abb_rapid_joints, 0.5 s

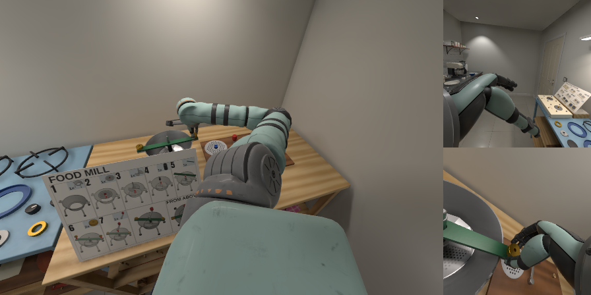R joints -39 69 33 116 73 -105 118, 232 -624 168, 0 1 -100, 16 -99 -1, 25, tips 11 18 105, 19 57 106, 3 56 106. L joints 29 123 18 133 -122 70 -71, 390 249 585, 70 -47 -54, -67 -69 -27, 81, tips 13 10 103, 18 -89 104, 3 -89 105. Torso joints 355. Base. Head -80 43. Camera 21 -83 631, 10 -72 -69, -98 -17 3
T_ROB_R: MoveAbsJ [-38.5,69.1,33.3,116.2,72.7,-104.6,118.1], vmax, fine, tool0;
T_ROB_R: g_MoveTo 25.4;
T_ROB_R: Set_thumb [11.2,18.5,104.7];
T_ROB_R: Set_index [18.6,56.9,106.0];
T_ROB_R: Set_middle [2.9,56.1,105.6];
T_ROB_L: MoveAbsJ [28.6,122.5,17.8,133.3,-122.0,69.6,-71.4], vmax, fine, tool0;
T_ROB_L: g_MoveTo 80.6;
T_ROB_L: Set_thumb [12.7,10.3,103.3];
T_ROB_L: Set_index [17.8,-89.0,104.3];
T_ROB_L: Set_middle [3.4,-89.5,105.3];
Set_torso [355.4];
Set_base [0.0,0.0,0.0];
Set_head [-80.0,43.2];

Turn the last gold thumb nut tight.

T_ROB_R: MoveAbsJ [-45.4,59.5,45.4,109.1,86.6,-67.2,28.5], vmax, fine, tool0;
T_ROB_R: g_MoveTo 33.4;
T_ROB_R: Set_thumb [12.2,16.1,104.7];
T_ROB_R: Set_index [17.5,62.3,105.7];
T_ROB_R: Set_middle [2.9,63.0,105.5];
T_ROB_L: MoveAbsJ [28.4,122.7,18.0,133.1,-121.8,69.4,-71.4], vmax, fine, tool0;
Set_torso [354.5];
